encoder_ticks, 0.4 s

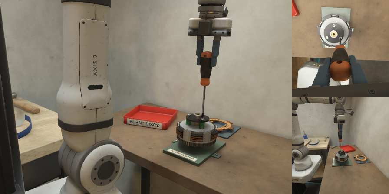R joints -1 -4 99 0 86 -17, 439 5 295, -1 0 -100, 30 -95 0, 31. Torso joints 392. Camera -158 -445 384, 61 75 -26, 78 -63 2
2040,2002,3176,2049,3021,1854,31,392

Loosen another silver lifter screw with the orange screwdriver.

2039,2003,3175,2056,3021,2510,0,392
